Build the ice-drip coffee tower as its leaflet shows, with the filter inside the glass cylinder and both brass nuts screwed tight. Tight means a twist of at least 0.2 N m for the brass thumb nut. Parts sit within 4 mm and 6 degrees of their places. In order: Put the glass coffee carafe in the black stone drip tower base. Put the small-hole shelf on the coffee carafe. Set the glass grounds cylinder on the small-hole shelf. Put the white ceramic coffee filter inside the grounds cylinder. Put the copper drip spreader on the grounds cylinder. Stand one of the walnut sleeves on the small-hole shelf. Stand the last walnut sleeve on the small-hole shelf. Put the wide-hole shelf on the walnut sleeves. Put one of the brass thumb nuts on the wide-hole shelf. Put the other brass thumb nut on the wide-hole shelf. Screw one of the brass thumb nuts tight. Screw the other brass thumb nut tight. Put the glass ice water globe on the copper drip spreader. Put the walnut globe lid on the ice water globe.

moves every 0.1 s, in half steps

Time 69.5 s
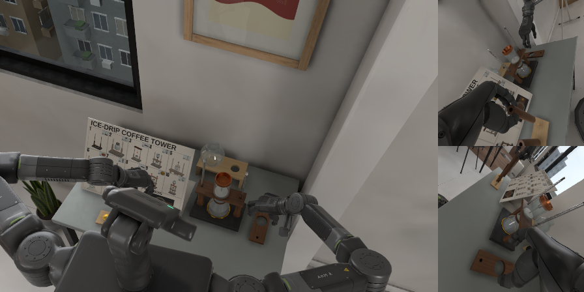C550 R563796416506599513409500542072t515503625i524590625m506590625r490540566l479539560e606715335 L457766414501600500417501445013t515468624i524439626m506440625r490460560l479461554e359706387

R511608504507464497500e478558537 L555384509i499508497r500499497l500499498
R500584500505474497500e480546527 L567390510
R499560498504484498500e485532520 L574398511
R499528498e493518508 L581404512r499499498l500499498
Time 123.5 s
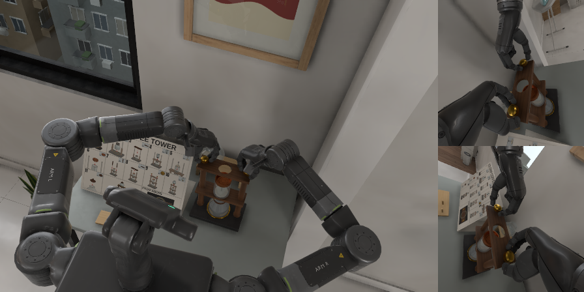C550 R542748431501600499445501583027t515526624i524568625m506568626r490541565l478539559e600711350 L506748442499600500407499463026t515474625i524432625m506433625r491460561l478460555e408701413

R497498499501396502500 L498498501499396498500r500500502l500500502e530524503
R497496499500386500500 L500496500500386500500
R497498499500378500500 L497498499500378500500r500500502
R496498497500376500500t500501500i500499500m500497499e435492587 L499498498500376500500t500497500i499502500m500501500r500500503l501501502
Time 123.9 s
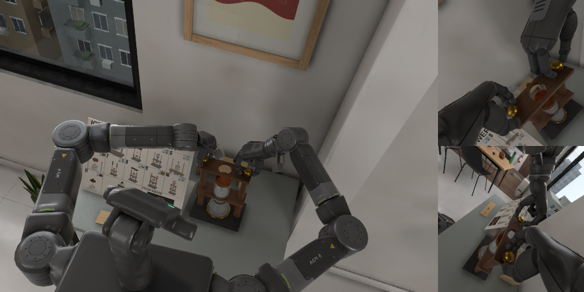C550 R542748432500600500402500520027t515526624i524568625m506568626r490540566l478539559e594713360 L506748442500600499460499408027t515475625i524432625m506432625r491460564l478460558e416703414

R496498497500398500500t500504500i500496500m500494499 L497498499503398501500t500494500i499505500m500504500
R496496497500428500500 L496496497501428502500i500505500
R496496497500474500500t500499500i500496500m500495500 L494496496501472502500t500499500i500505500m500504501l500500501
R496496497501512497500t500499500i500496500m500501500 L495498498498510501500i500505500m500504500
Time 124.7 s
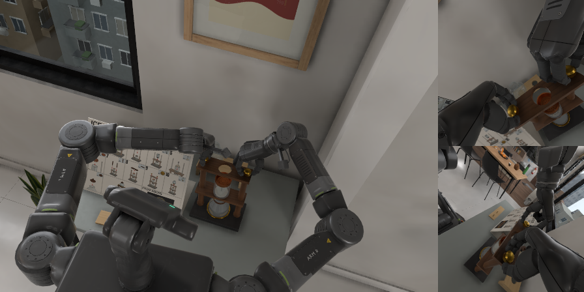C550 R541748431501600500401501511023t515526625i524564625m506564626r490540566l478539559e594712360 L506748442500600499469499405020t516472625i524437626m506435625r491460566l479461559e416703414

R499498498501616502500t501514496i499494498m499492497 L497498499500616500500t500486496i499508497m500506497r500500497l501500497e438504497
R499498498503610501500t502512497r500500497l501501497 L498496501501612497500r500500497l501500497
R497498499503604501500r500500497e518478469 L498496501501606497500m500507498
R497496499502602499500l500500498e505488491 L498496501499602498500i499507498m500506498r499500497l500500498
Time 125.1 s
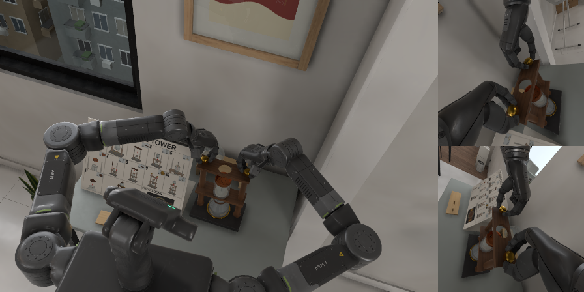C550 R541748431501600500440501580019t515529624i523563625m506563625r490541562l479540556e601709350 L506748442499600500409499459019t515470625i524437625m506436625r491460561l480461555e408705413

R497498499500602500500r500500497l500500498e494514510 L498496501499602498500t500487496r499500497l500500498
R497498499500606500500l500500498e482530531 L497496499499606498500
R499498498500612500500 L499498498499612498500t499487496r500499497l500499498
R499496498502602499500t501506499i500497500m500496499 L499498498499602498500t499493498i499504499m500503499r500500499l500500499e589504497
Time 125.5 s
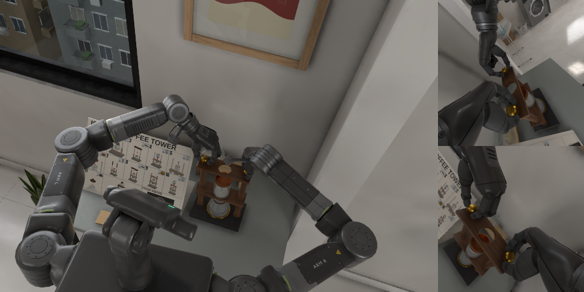C550 R542748431500600499503501600019t515529624i523563625m506563625r490540560l478540554e598712354 L506748442499600500403499524019t516470624i524437625m507436625r490460559l479461553e417710414

R499496498502578499500t499500500i500499500m500500501r500500501l500500501 L499496498499578498500t500501500i500501500m500501500r500500501l500500501
Rt500499500i500501500m500501500 L498496496500538500500i500499500m500499500
R497498499499500498500t500499500i500502500m500502500 L498496496500500500500t500501500i500498500m500498500
R496498497497458499500t501499499i500503499m500502499 L498496496501458502500t499501500i500498500m500497500
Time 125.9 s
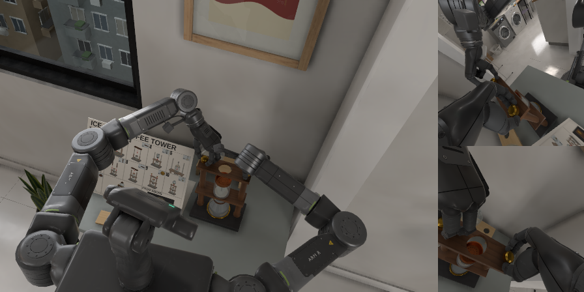C550 R542748432500600500535500594023t515526624i524564625m506564626r490540560l478540555e595712359 L506748442500600500415500553022t516473625i524435626m507435625r490460559l479461554e426709413

R496498497498420501500t500499500i500502500 L497498499500420500500t499502500i500497500m500497500e425494505
R496498497500398500500 L497498499500398500500m500499500
R499496498503394501500t500500501m500501500e526492454 L496496497499394498500t500502500
R497496499503398501500t500501500m500503500r500500502l500500502 L498496496499398498500t500501500r500500502l500500502
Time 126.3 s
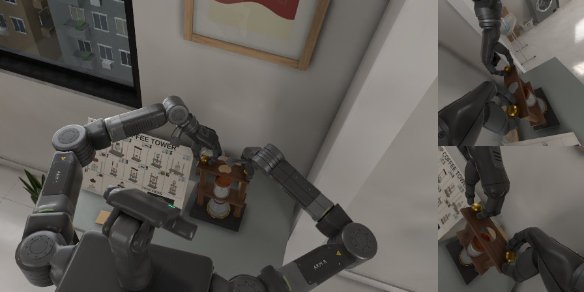C550 R541748431501600499479501598026t515525624i524566625m506566625r490540561l478540555e600712351 L506748442499600500400499499027t516475625i524432626m507432625r490460560l479461554e412707413

R500496500501400502500 L498498496499402498500r500499504l500500504
R497498499501400502500i500501500r500500502 L499498498499402498500i499500500m500499500e493484499
R497498499501400502500r500500502l501500502 L497498499499400498500r500499503l501500504e512502501
R497498499500394500500t500499500m501500500r500500502 L497498499500394500500r500500502l500500502
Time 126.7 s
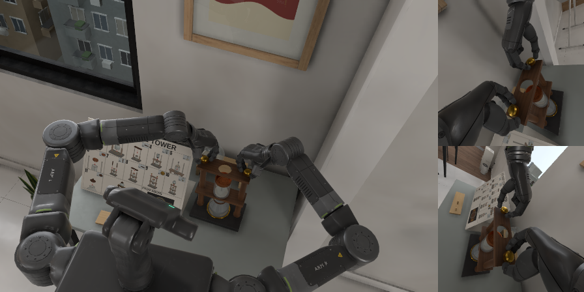C550 R542748431500600500425500566026t515526624i524567625m506568625r490540563l478540557e599712352 L506748442500600499420499440028t515475625i524432626m507432625r490459564l479461558e409703413

R497498499500388500500i500501500r500500502 L497498499502388499500t500499500r500500502
R497496499500380500500r500500502l500500501 L497496499502380499500l500500501
R496498497501378502500t500502500i500499500m500498500l500499501e435492587 L499496498500378500500t500497500i500503500m500502500r500500501e594484497
R496498497500400500500t500505500i500496500m500495500 L497498499501400502500t499494500i500506500m500505500
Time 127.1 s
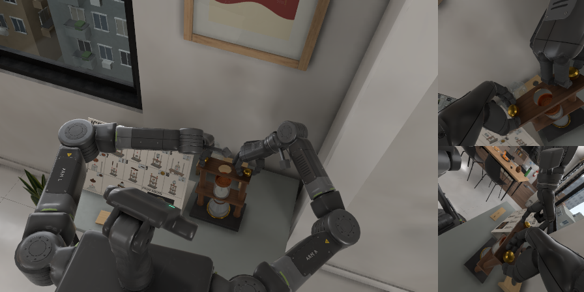C550 R542748431500600500400500498027t515526624i524568625m507568625r490540565l478540559e590714365 L506748442501600499481500402026t516474625i523433626m507432625r490460565l478461560e420701414

R496496497500434500500 L496498497501432502500
R496496497501478497500t500499500i500496500m500495500 L496498497501476502500t500499499i500506499m500505500
R496498497501516497500i500496500m500499500 L496498497498516501500t501500499i500501499m500502500
R497498499501564497500i500495500e541502456 L497498499498562501500t502492498i500504499m500502499l500500499
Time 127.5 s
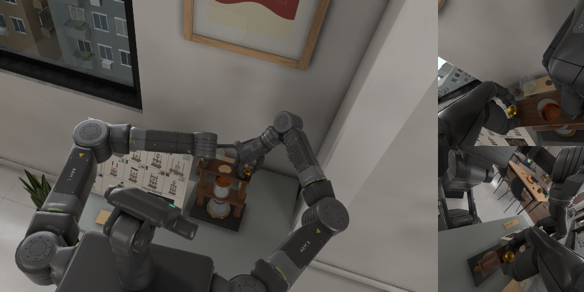C550 R541748431500600500403500474023t515526625i524563625m507564626r490540566l478539559e586712369 L506748442501600500505500400021t514474625i524437626m507436626r490460566l479461560e427701413

R499498498499600498500t500505499i499500500m500498499 L496498497498598501500t502486497i499505499m500503498r500500497l500500497
R499498498500618500500t501510498i499498499m500496498r500500498l501500499e565494415 L498498496500618500500t501483496i499507498m499505498l501500497e414510502
R499498498501624502500t501515497i499495498m499493498r500500497l501500497 L496498497500624500500i499508498r500500497e417508498
R500498500503616501500 L497498499502616499500t500486496r500500497l501499498
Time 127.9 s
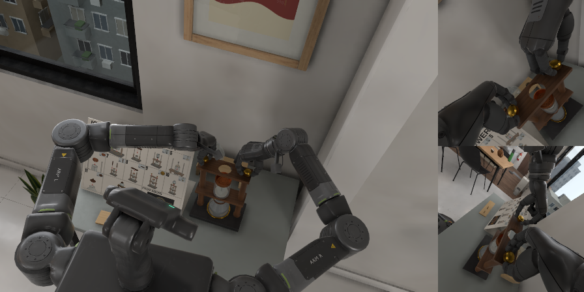C550 R541748431501600499409501541020t515528624i524563625m506563625r490540564l479539558e597712356 L506748442499600499441499419019t515471624i524437626m506436625r490460563l479461557e412702413

R497496499503608501500t502513497i499494498m499493498r500500497 L497498499501608497500m500506498l501500498e463516498
R497496499502602499500t502512497m500493497r500500497l501501497 L497498499499602498500i498509497r500500497l500500498
R497498499500600500500e505502491 L497498499499600498500r500500497l500500498
R497496499500598500500r500500497e492524511 L499498498499598498500
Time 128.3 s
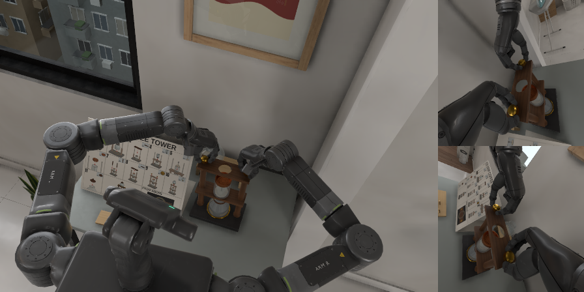C550 R542748431501600500447501585020t515528624i524563625m506563625r490540561l479539555e601709350 L506748442499600500406499466019t515471624i524437626m506436625r490460560l479460555e409706413

R497498499501602502500t501512497i499493498r500501497l500500498 L497498499500600500500r500499497l500499498
R497498499502606499500 L497498499500604500500e577514503
R499496498502600499500t501507499i499496499m500496499r500500499l500500499 L499498498500600500500t500491498i499505499m500503499r500500499l500500499
R497496499502580499500t500501500i500499500m500499500r500499501l500500501 L499496498499580498500t500499500i500501500m500501500r500501501l500501501
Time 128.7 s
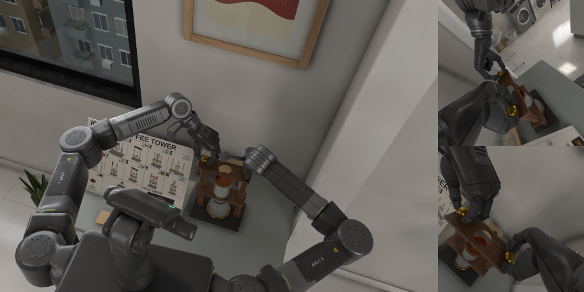C550 R542748431500600500510500600020t515528624i524563625m506563625r490541558l479540553e597713356 L506748442499600500405499530019t515471624i524437626m506437625r490459557l479459552e420709414

R497496499500546500500t500499500i500501500m500501500 L498496496498548501500t500501500i500499500m500499500
R497498499499506498500t500499500i500502500m500502500 L498498496498508501500t499501500i500499500m500498500r500500501
R498498496499466498500t501499500i500503500m500502500r500500501 L496498497501468502500t499502500i500498500m500497500
R498498496499428498500t501499500i500503500m500503500 L496498497500428500500t499502500i500497500m500497500e427496505
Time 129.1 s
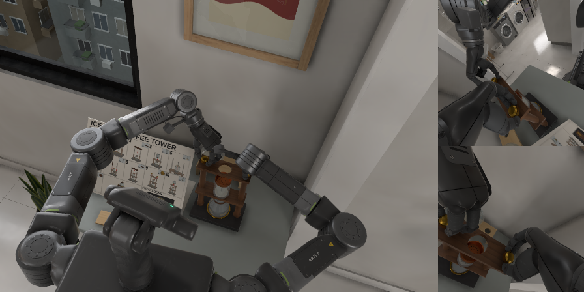C550 R542748432500600500529500596024t515526625i524565625m506565626r491540559l479540554e595713358 L506748442500600500412500548023t516474625i524435626m506435625r491460559l478461553e424709413

R496498497498402501500 L496498497500402500500
R497496499500394500500i500502500m500502500r500500502l500500502e528488453 L496496497499394498500i500497500r500500502l500500502
R497496499501396502500l500500503 L497498499501396497500m500499500l500500503
R497496499501400502500t500501500r500500502l500500503 L497496499501402497500t500500499r499499504l500500503
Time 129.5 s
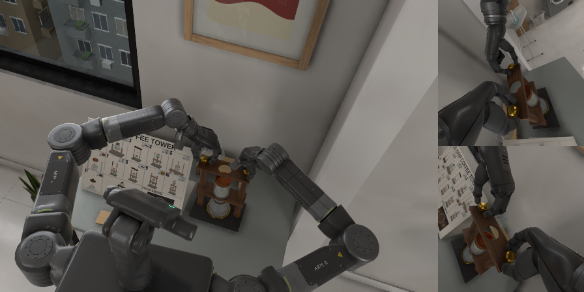C550 R541748431501600499467501594028t515525625i524568625m506568626r491540561l479540555e600711350 L506748442499600500401499487028t515475625i524432626m506432625r491460560l478461555e410705413

R497498499501402502500r500500502l500500503 L499498498499404498500r499500504l500500503e486474498
R498498501501404502500r500500502 L499498498499404498500t500499500r500500504e512494501
R499498498501400502500r500500502 L499500498500398500500i499501499r500501503
R497496499501394502500r500500502l500500501 L497498499500392500500r500500502l501500502
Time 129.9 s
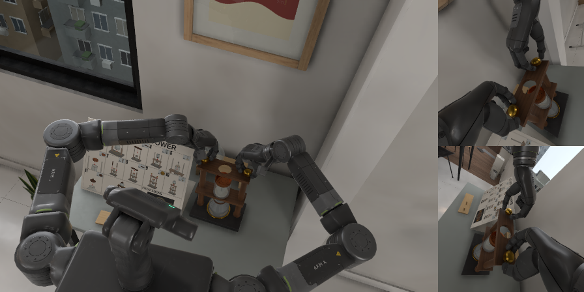C550 R542748431501600499422501563027t515526625i524568625m506568626r491540563l478540558e598713353 L506748442500600500422500438028t515475624i524431626m506432625r490460564l478461558e409702413

R496498497500384500500 L497496499500384500500
R496498497500378500500t500502500i500499500m500499500r499501502l501499501 L497496499500378500500t500499500m500501500
R496496497500392500500t500506500i500495500m500494500e438484579 L497496499500392500500t500494500i500504501m500505500e591488496
R497496499500422500500 L496498497501420502500
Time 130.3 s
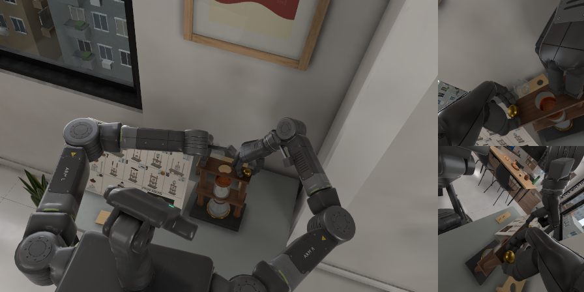C550 R542748431500600500401499486025t516527625i524567625m506566626r490540566l479539559e588714367 L506748442501600500492500400026t515474625i523433625m506433625r490460566l479461560e423700413

R497496499502454499500t499501500i500495500m500494500 L496498497501454502500t500499500i500505500m500505500
Rt499500499i500494500m500499499 L496498497501478502500i500507499m500505500
Rt500508498i499498499m500497498 Lt501496499i500503499m500501499
Rt501514497i499497499m500496498r500500498l500501498 Lt501489497i500503499m500502498r500500499l500500499
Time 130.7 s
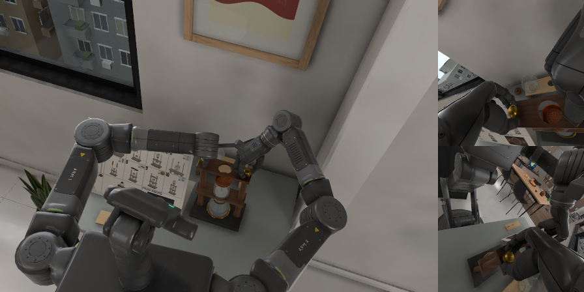C550 R541748431499600500406499467021t515527625i524562626m506563625r490540566l479539560e584712371 L506748442501600501513500401021t514474625i524438626m506437626r490460566l479461560e429699413

Rt501517496i499496498m500494498r500500497l501500497 Lt502484496i499504499m500503498r500500497l500500497
Rt501513497i499496499m500495499 Lt502487497
Rm500495498r500500497l501500497 Lr500500497
R496496497499510498500r500500497 L496496500500510500500i499506498r500500497l501499498
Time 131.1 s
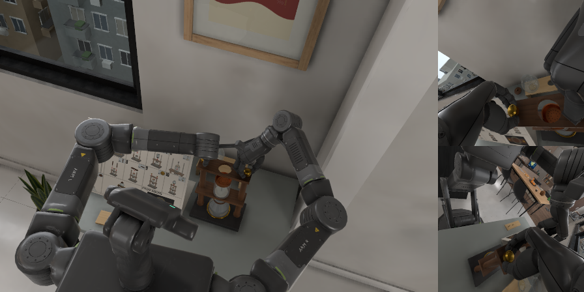C550 R542748431500600500406500467019t515529625i524563626m506563626r490540563l479539557e584712371 L506748442500600500513500401019t514471624i524437626m506436625r490460563l479461557e429699413

R496496497499524498500l500500498 L497496499498526501500l501499498
R497496499499554498500r500500497l500500498 L497496499498556501500r500500497l501499498
R497496499500590500500e555504435 L497498499498590501500t500488497r500500497l500500498e425504505
R497496499500614500500r500501497l500501498 L496498497500614500500
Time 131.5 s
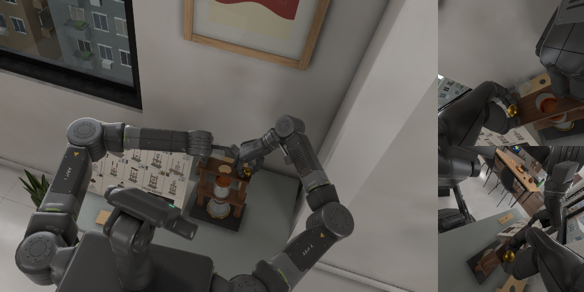C550 R542748432501600499400501497020t515529625i524563626m506563625r490540560l479539554e590713365 L506748442499600499482499402019t515472625i524437626m506437625r490460560l479460554e422700414

R497496499503624501500 L496496497499624498500t500487497m500504499r500499497l500500498e413512500
R497496499503616501500t502513496i499494498m499494498r500501498l500501498 L496498497499618498500t501485496i499507498m500505498l500499498e437508497
R497496499501610502500t502515496i499493498m499493498r500501498 L497496499499608498500m500507497
R497496499501602502500l500501499 L499496498501602497500i499508498r500499499l500499499
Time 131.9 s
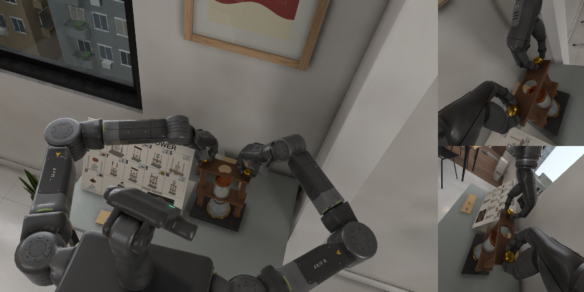C550 R542748431501600499425501566019t515529625i524563625m506563626r490541557l478541552e600711352 L506748442498600500419498441019t515470625i524437626m506436625r490459557l478459552e409701413

R497496499500600500500r500501499l500501499e508498485 L499498498499600498500l500499499
R497496499500598500500r500502499e497518504 L499498498499598498500m500506498r499499499
R497498499500602500500e486528522 L499496498499602498500
R497496499500610500500 L497496499499610498500e573534500
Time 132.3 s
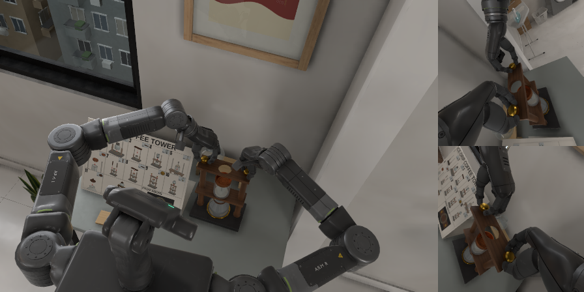C550 R542748431500600499472501596019t515529625i524563625m506563626r490543556l478542551e600713351 L506748442499600500400499492019t515471625i524437626m506437625r490458556l478458551e412707413

R497496499500610500500t501510498i499496499m500496499 L498496496500610500500t500491498i499505499m500504499r500499500
R497496499500588500500t500502500i500499500m500499500r500499500 L498498496502588499500t500498500i500501500m500501500r501500500
R497496499501552497500t500499500i500501500m500501500 L498496496502552499500t500501500i500499500m500499500
R497496499499510498500t501499500i500502500m500502500 L496496497500510500500t500501500i500498500m500498500
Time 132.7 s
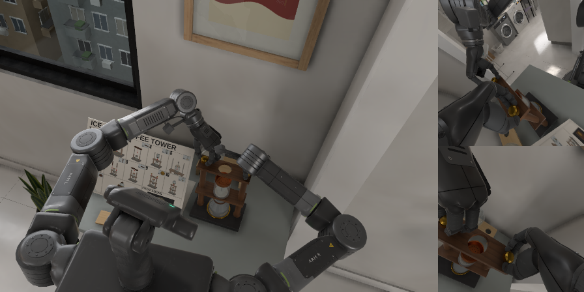C550 R542748432499600500535500594021t514527625i524563626m506563626r490542556l478542551e594714359 L506748442500600500416500554021t516473625i525436626m506437626r490458556l478458551e426710413

R496498497499472498500t501499500i500503500m500502500 L496498497501472502500t499501500i500498500m500497500
R499498498497432499500t501499500i500503500m500503500 L497498499501430502500t499501500i500497500m500497500r499500500
R498500496499404498500t501497499i500504500m500504500 L497500499500404500500t500503500i500497500e412494503
R499498498500394500500r500500502l500499501e528490453 L496498497501394497500
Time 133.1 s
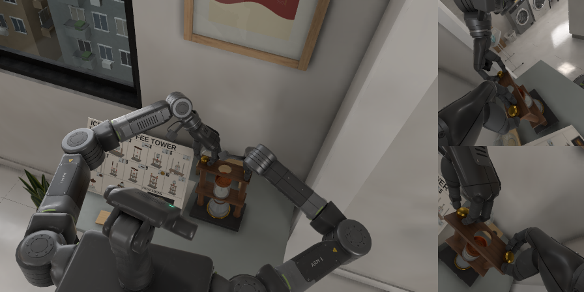C550 R541748432500600499510501599026t515526625i524566626m506566626r490542556l478542551e598714354 L506748442499600500405499531025t515474625i525434626m506433625r490458556l478458551e417710413

R499498498501396502500t500499500r500498502l500499503 L496498497501398497500t500501500i500498500r500500501l500501501
R497496499501400502500t499501500m500500499r500499506 L498496496499400498500m500499500r500500503l500502503
R499498498501402502500r500499504l501498503 L497498499499400498500t500499499i499500499r500501503l501502505e484476499
R497498499500402500500i500499500l501499505 L497498499499400498500t500499499r500501507l500501503
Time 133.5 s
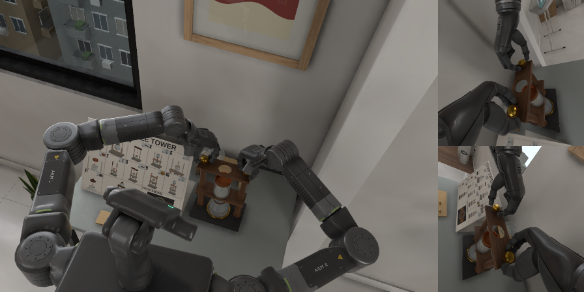C550 R542748431500600500440501580029t515524625i524569626m506568625r491541561l478540554e600713350 L506748442499600500409499459028t515476625i524432626m506432626r490459559l478460554e408704413

R497498499500396500500t500501500m501500500r500500502 L497498499500396500500r500501505l501502503
R497496499500388500500 L499496498500390500500l501502503
R496498497500382500500r500500502l500500502 L499496498500382500500r500500502
R496498497500378500500t500502500i500499500r500500504l500500502e438488583 L499498498500378500500i500499500m500501500r500500503l500499503e592482497
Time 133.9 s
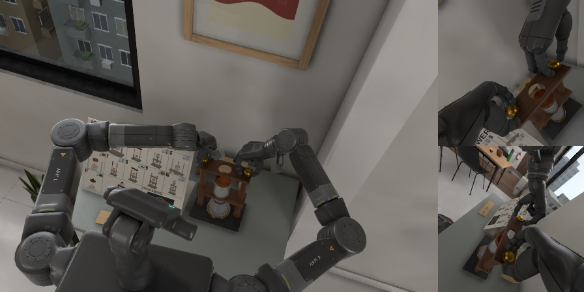C550 R542748431501600500403501523028t515525625i524568626m507568625r491541563l479539558e594716360 L506748442500600499456499410028t515475624i524432625m506432626r490460564l479462557e415701414

R496498497500392500500t500506500i500494500m500495500 L497496499502392499500t500495500i500504500m500505500l500499502
R497496499500420500500t500506500 L497496499503420501500
R496498497500464500500t500501500i500494500m500495500 L495498498501464502500m500506500
R496498497499504498500i500499500m500495500 L496500497499504503500t500501500i500504501m500506500
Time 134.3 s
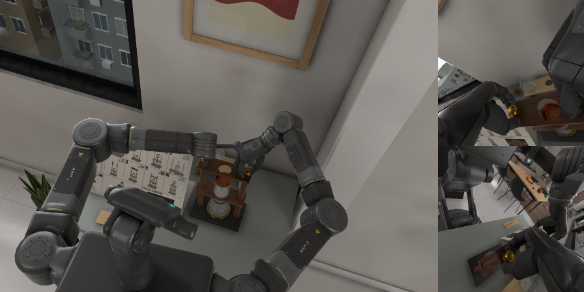C550 R541748431499600500405499470021t516527625i524563626m506564625r491541566l478539560e584713370 L506748442501600500508500400022t514473625i524436625m506436626r490460566l479461559e428700413

R497498499499550498500t499508498i499497499m500499499r500500499e534500464 L496500497498548501500i500504500m500501499
R499498498501590497500t500514496i499496498m500498498r499500497l501500498 L496500497498588501500t500498500i500500499m500502499e429502505
R499498498501616497500t501518495i499493498m499496498 L498500496498614501500t500492498i500501499m500503498r500500499
R499496498502622499500m499495498r500500497l501500497 L498496496500624500500t501487497i499503499m500506498r500500497l500500498
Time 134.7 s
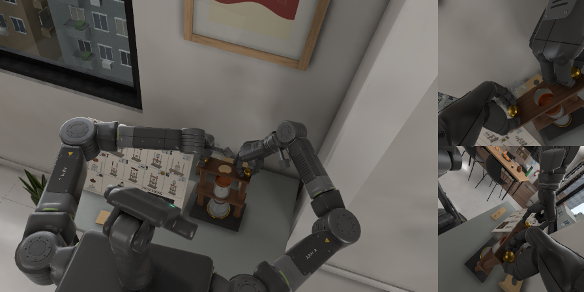C550 R542748431501600500402501517020t514529624i524563626m506564625r490541564l479539558e593713361 L506748442499600499463499407021t515473625i524436625m506437626r490460566l479461559e417700414

R497496499501618502500t503515496m499494498r500500497 L498498496499618498500t501485496i499507499m500507498l501500497e437510497
R497496499501610502500m500494498l501500497 L498496496501610497500i499507498m500508497r500500497
R497496499501602502500r500500497 L499496498501602497500r500500497l501499497
R497496499501598502500e507496488 L499498498499600498500r500500497
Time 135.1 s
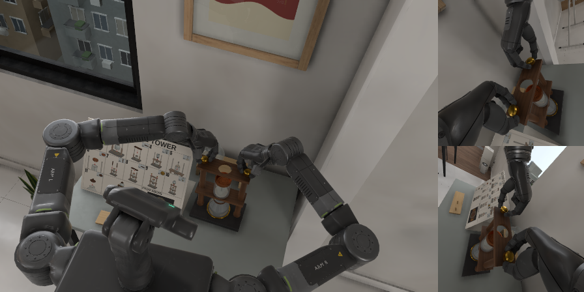C550 R542748431501600499437501578019t515529624i525563626m506563625r490540561l479540555e600711350 L506748442499600500411499455019t515471624i524437625m506437626r490460562l479461556e408703413

R497496499500598500500r500501497l500500498e497520504 L498496496499598498500r500500497l500500498
R497496499500602500500 L498496496500602500500r500500497l500500498
R497496499500612500500e473522544 L496496497500610500500
R497496499502608499500t502510498i499495499m500496499r500500499l500500499 L496498497500608500500t500492498i499504499m500505498
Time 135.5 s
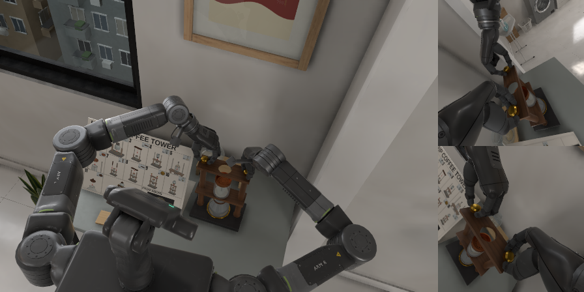C550 R542748431499600499497501600019t515529625i525563626m506563625r490541558l479540553e599714353 L506748442499600500402499519019t515471624i524437625m506437626r490460559l479460553e416709414

R497496499502586499500t500502500i500499500m500499500r500500501l500500501 L498498496499586498500t500498500i500501500m500501500r500500501l500500501
R497496499499554498500t500499500i500501500m500501500 L497496495499554498500t500501500i500499500m500499500
R497496499499512498500i500502500m500502500r500500501 L496496497500512500500t500501500i500498500m500498500
R496498497499472498500t501499500i500503500m500502500 L496498497503472501500t500501500i500498500m500497500
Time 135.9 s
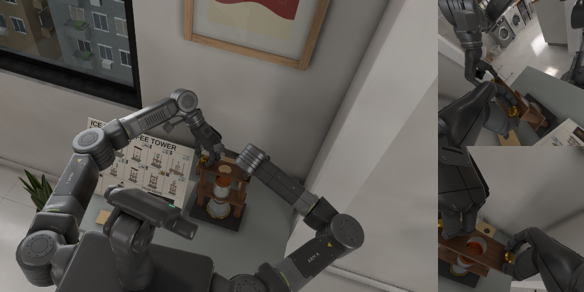C550 R542748432499600500537500593022t513526625i525563626m506564626r490541559l479540554e594715360 L506748442500600499417500556022t515474625i524436625m506436626r490460560l478460554e426710413

R496498497499430498500t501499500i500503500m500503500 L496498500503430501500t500501500i500497500m500497500
R498498496497404499500t501498500i500503500m500503500 L497498499500402500500
R499498498500394500500i500503500e528490453 L497498499499394498500m500497500r500500501l501500501
R499498498500398500500t500500499r500500502l500500502 L499498498501398497500i500499500r500500503l501501502
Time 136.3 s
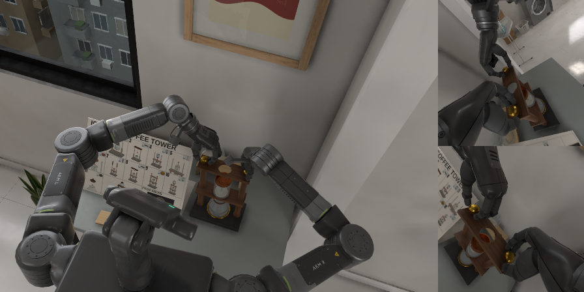C550 R541748431500600499484501599028t514524625i525567626m506568625r490541559l479540554e599715352 L506748442499600500400499505027t515475625i524433625m506433626r490460560l479460554e413709413

R500498500501402502500i499501500r500498503l501499503 L497498499501402497500r500500504l500501504
R500498500501402502500t500501500r500498503 L497496499499402498500r500499503
R497498499501402502500r500499503l501499502 L497496499499400498500r500500502l500500503
R496498497500396500500l500500502e475506541 L499498498500396500500t500499499m500501499r500500502
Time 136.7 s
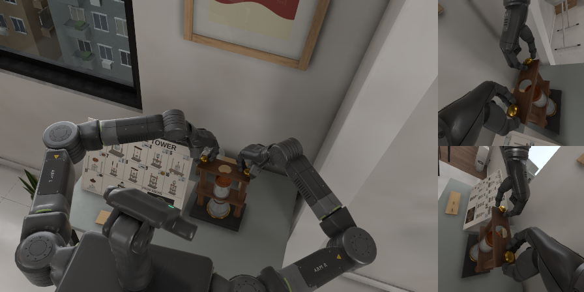C550 R542748432500600499434501576028t515525624i524568626m506568626r491539562l479539557e599715351 L506748442499600500412499452028t515475625i524432625m506431626r490459564l478461558e408703413

R496498497500388500500r500500502 L498498496500388500500e550480502
R497496499500382500500r500500502 L497498499500382500500
R497498499500378500500t500502500i500497500m500499500r500501502l500500501e437492586 L497498499500378500500
R496496500500392500500t500506500i500493500m500495500 L497496499502392499500t500497500i500505500m500504500
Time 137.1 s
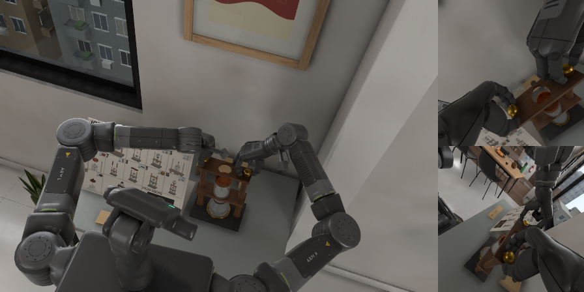C550 R542748431500600500400500504027t515526625i524568626m506568626r491539565l479539559e591715364 L506748442500600499475499403026t515474624i524432625m506432625r490460566l479461559e419701414

R496496497500420500500t500506500 L496496497503420501500
R496496497500464500500t500501500i500493500m500494500 L496496497501462502500t500501500i500505500m500504500
R498498496501504497500i500498499m500494500 L496498497498504501500i500505500m500504500
R497498499501550497500t500508498i499495498m500498499e534500464 L496498497498548501500t501500500i500501500m500499500e460496504
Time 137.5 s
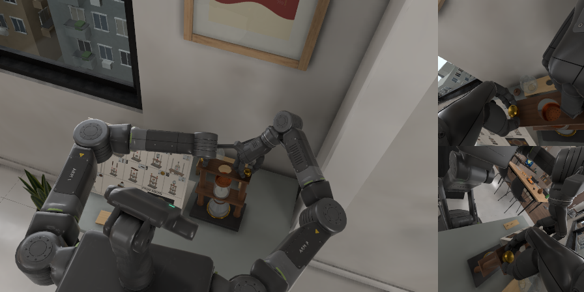C550 R541748432500600500404499473021t515526625i524563627m506562626r491540566l479539559e585714370 L506748442500600500506500400023t515475624i524437626m506436625r490460566l479461559e427700413

R499498498499590498500t501514497i499494498m500497498r499500498l500501498 L498500496498590501500t501494499i499502499m500501499
R499498498500616500500t502518495i499492498m500495497r500500497l501500497 L500498496500614500500t501489498i499504498m500503498r500500497l500500498
R499498498500624500500l501501497 L498498496500624500500t501487497i499507498m500506498l501500497e413518500
R497498499502620499500i498491497r500500497l501501497 L496498497499620498500i499507498e429508497
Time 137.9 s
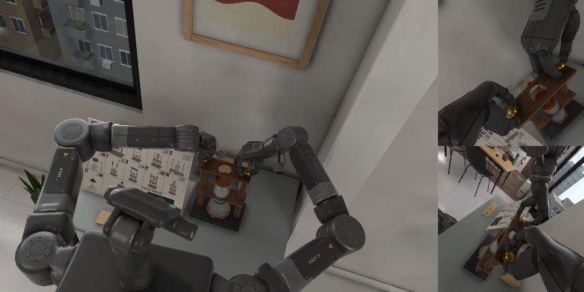C550 R542748432501600499407501536019t514529625i525563626m507563626r490540563l479539557e596715357 L506748442499600499446499416019t516471624i524437625m506436625r490460564l479461558e413702413

R497498499503610501500m499493497r500500497 L497498499499610498500t500490498r500500497l501499497
R496496497503600501500l500500498 L497498499499602498500
R497498499501598502500r500500497l500500498 L497498499501598497500r500500497l500500498
R497496499500598500500e495518504 L497498499499600498500r500500497l500500498
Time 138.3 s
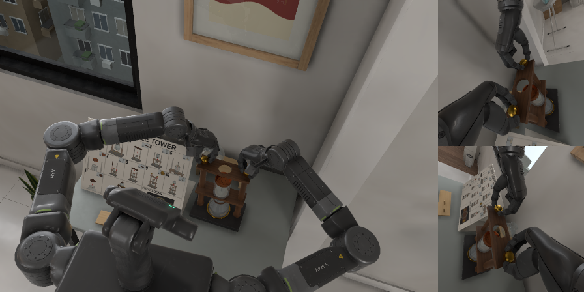C550 R542748431500600499449501586019t514529625i524562626m506563625r491540560l479540554e601712350 L506748442499600500405499469019t516471624i524437625m506437625r491460561l479460555e409705413

R497496499500602500500r500501497l500501498 L497498499499602498500
R497498499500610500500 L497498499500608500500t499490497r500499497l500499498
R497496499500610500500t502510498i499495499m500496499 L496498497501608497500t499493498i499504499m500504499r500500499l500500499
R497496499502588499500t500502500i500499500m500499500r500499501l500499501 L496498497501588497500t500498500i500501500m500501500r500500501l500500501
